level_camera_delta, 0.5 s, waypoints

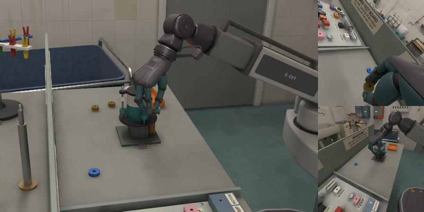R -2 511 1088, 0 100 0, -70 0 -71, 18, tips 14 30 122, 23 62 123, 6 64 123, -8 29 64, -17 31 56. Base. Camera 667, 2 42 91, 100 -4 0

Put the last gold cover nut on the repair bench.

R524581408499526501485t501512497i499494499m500494498r500500499l500500501 B500500500
